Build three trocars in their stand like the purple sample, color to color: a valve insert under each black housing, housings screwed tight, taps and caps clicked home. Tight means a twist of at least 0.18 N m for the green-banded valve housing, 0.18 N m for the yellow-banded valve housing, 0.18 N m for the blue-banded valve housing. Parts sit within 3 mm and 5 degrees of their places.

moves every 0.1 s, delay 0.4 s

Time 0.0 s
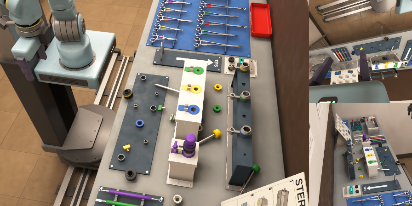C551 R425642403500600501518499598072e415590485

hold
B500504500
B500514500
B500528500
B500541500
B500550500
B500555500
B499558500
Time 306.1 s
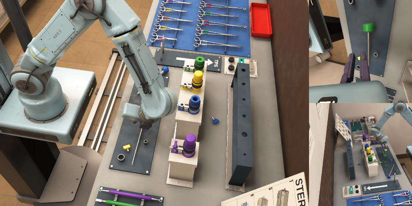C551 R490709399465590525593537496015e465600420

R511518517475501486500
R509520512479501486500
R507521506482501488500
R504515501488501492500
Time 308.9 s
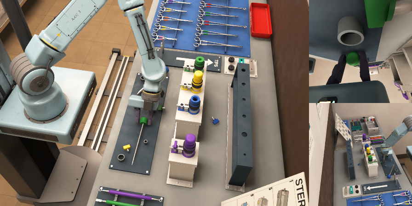C551 R496728409489586450598500478029e468618471

hold
R500496501
R500490503
R502477507501501498500e484480495
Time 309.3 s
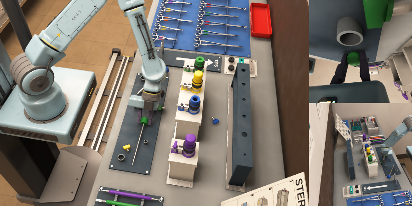C551 R497728409489586450598500478028e469618471

R505465510503502496500e475469491
R509456513507504491500e467461484
R512452516511507487500e461458477
R515449517515509484500
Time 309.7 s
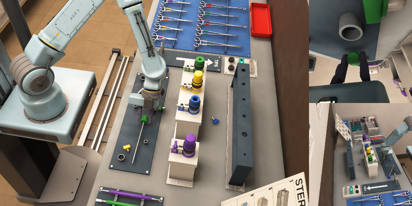C551 R497724410489586451598500478028e467616471

R518449517517509482500
R522450517519510481500
R524451518521510481500
R526451518523510481500
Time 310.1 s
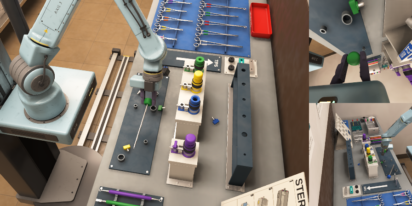C551 R501704417500593463594488469028e453600464

R528450518524511482500
R530450518525510483500
R530452518525509484500
R531450519526509484500
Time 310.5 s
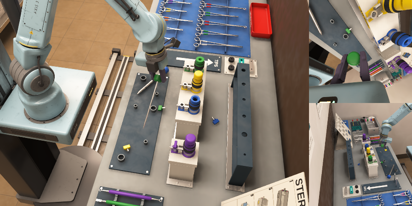C551 R511682425524597490582475449028e436585448

R532451520525508485500
R534454522524506487500
R535457523522505489500
R533467523518504491500
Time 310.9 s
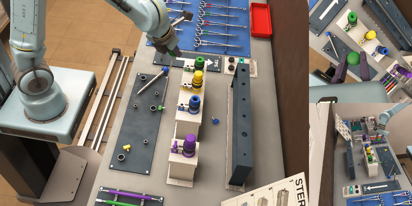C551 R524660433548586520567480428028e427580436

R530479523513502493500
R523493518507501496500
R516503513
R508506507
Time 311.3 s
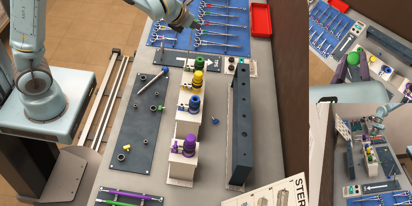C551 R538640443564565541557496418028e427580433

R503506503
R500504500
R500502500
hold
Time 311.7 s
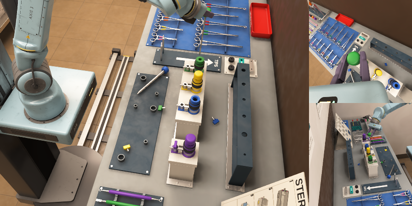C551 R547637450568558546556501417028e434583436

hold
hold
R500501499
R501502499
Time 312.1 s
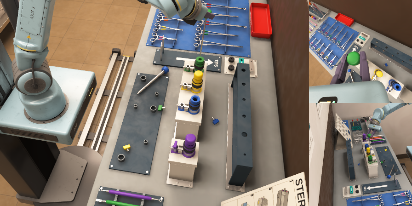C551 R548639450568558546556501417028e435583437

R501504499
R500505500
R500506500
R500506499
R500506499
R500505500
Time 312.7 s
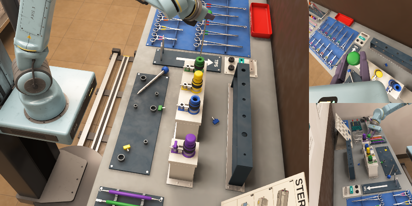C551 R548639450568558546556501417028e436583437

R500505500
R500506500
R500504500
hold
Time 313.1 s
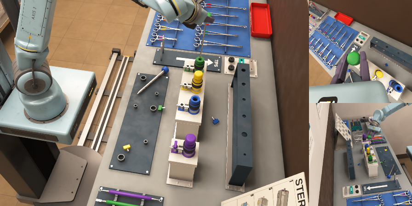C551 R548642450568558546556501417028e437584437

hold
R500502500
R500511500
R500522500
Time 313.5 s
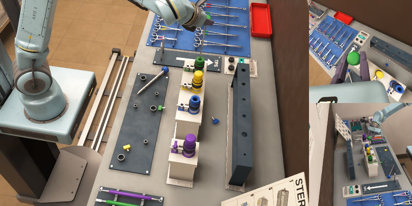C551 R548644450568558546556501417028e437584437

R500532500
R500541500
R500545500
R500544500e523512508
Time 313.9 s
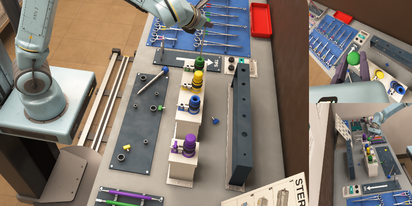C551 R548648450568558546556501417028e438584437

R500544500
R500542501
R500532500
R499520500
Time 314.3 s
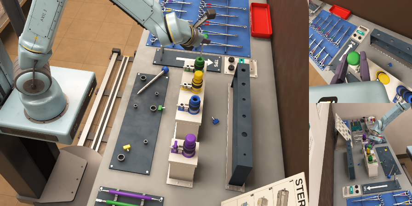C551 R548665450568557546556501417028e445588438

R500510500
R500504500
hold
hold
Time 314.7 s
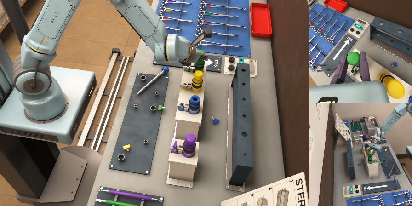C551 R548682450568557546555501417028e455594441

hold
R500500500500500500510
hold
hold
hold
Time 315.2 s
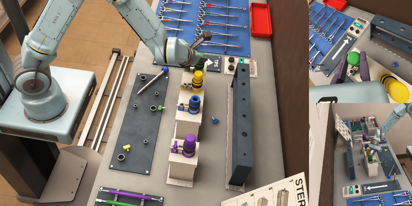C551 R548683450568557546555501417028e457595441

R500500499
R501500498
R502500498
R501500499
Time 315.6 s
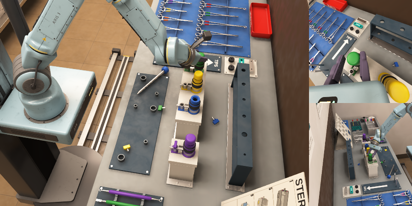C551 R548683450568557546555501417038e457595441

hold
hold
R495495496
R489489491499499500500
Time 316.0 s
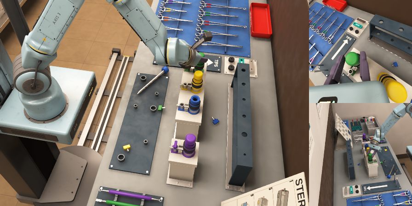C551 R548683449568557546555501417038e457595441

R488486489493494498500
R490488489486488495500
R493487489479482493500
R495485487474476491500
R500485487472472490500
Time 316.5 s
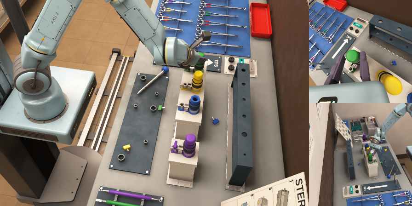C551 R546681447568558546556500417038e455593440

R505487487472469489500
R507489488473468490500
R507491488473468490500
R508493488474466489500
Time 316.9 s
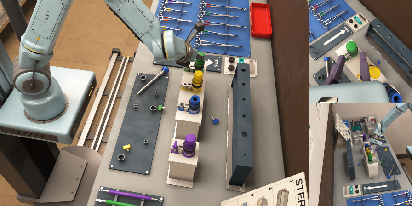C551 R542675442562564545574472439038e449590436

R508495488476465490500
R509498486477464490500
R509501487478464490500
R508504487479463490500
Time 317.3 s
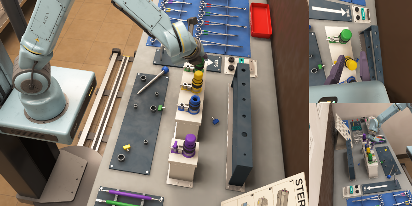C551 R545670437551574544583444497038e450590433

R506507488480462490500e515511492
R505511490481462491500
R504514492482461491500
R502515493484460491500
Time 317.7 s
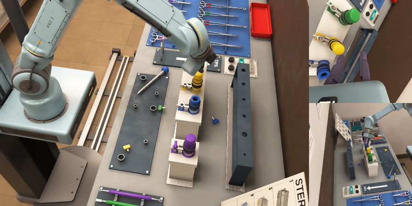C551 R549669431540581542558442558038e455593429

R501515493485459492500
R501515495486460493500
R501516495487459493500
R501517495488458493500
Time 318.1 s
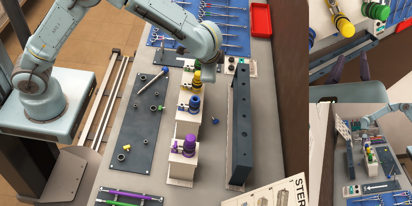C551 R551673426529588538505459591038e462597425

R501517495489458493500
R500518496490458494500
R499518495491458495500e512512495
R500520495492457496500
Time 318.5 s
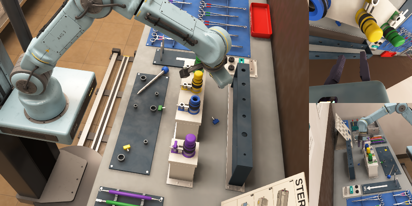C551 R551680424517593533445481581038e467602420

R500520496493457497500
R500520495494458498500
R500521496496461498500
R500520496497466499500
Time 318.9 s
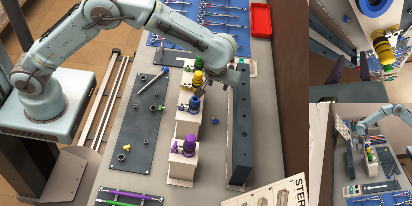C551 R551688421506596527405498532038e472607417

R499521496498473500500
R499528496499483502500
R498534495499492505500
R494531495500494510500
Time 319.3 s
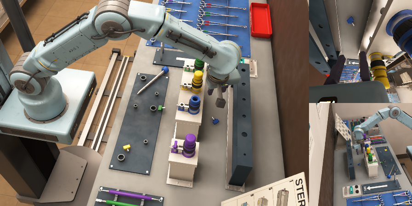C551 R552697420496598519405502469038e478614413

R490523496502493515500
R490513498504495517500
R492506500505498517500
R495503502506500515500
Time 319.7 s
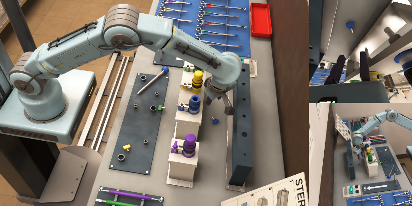C551 R551707418489598515417500444038e483622411

R499503502506501511500
R505508499504500503500
R509512498502499494500
R510512497500499490500
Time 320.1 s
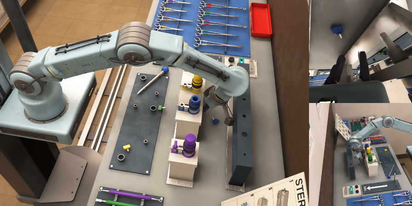C551 R547716416463591518425482436038e490635410

R509510497499498490500
R506507498499498492500
R503503499
R501501499500500498500
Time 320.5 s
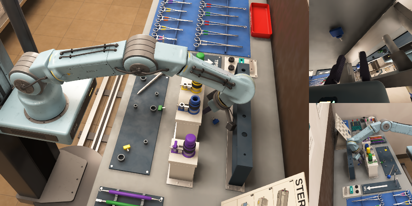C551 R548719416459588523426483435038e493643409

hold
hold
hold
hold
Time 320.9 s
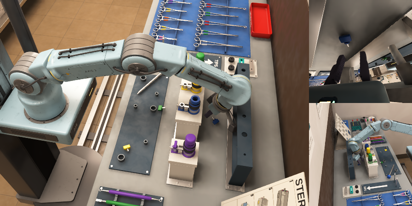C551 R551722415468592522426490434038e493641408

R503504498498497496500
R506508496497494491500
R507509495497492489500
R506508494496492490500
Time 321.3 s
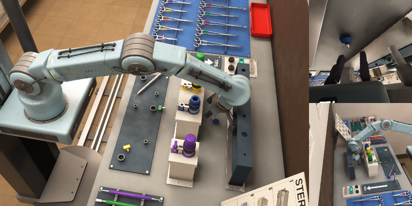C551 R551723415469593522426491434038e492640407

R506508494496491491500
R506508494496490491500e497493504
R506508494495489491500
R505506496495490492500
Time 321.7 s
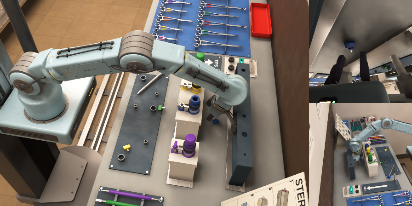C551 R554726413479597516431497427038e491638407

R503504497497494495500
hold
hold
hold
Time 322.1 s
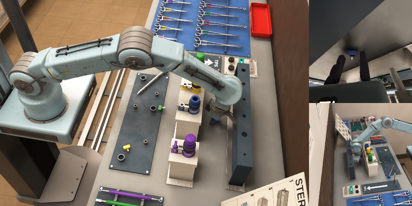C551 R556729411491599506443500418038e490636408

R502501501499499498500
R504502502498497497462
hold
hold
hold
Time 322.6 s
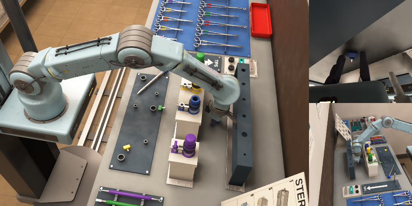C551 R557730410494600505446500416038e490635409

hold
hold
hold
hold
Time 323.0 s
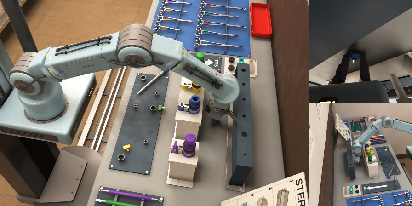C551 R558730411496600503448500415027e490635409

R499499501501501502500
R497497502503503504500
R492491505507507510500
R488486508510510516500e503512490
R486483510511509519500e504516487
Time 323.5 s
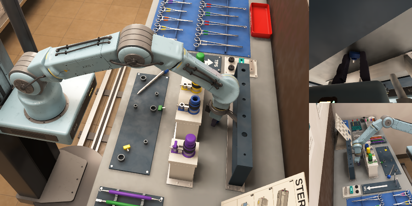C551 R558730411496600503448500415026e490635409

R486482509511506519500e505518487
R486483508510503517500e504519484
R487486506509500514500e501520477
R490489504507499510500e498518476
